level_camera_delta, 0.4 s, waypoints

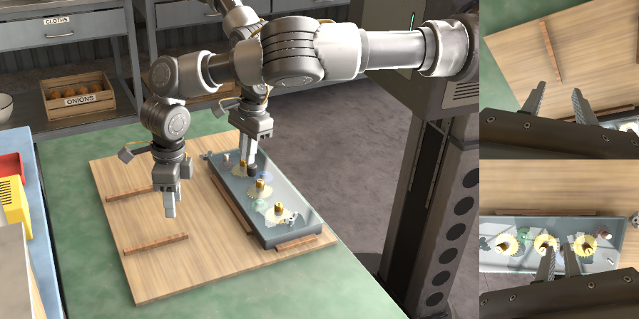R 18 677 1026, -8 99 -7, -60 1 80, 15. L -140 679 846, 0 100 0, 9 0 100, 46. Base. Camera 791, 0 56 83, 100 0 0

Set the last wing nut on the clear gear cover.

R410511634507503492500 L500500500 B500500500
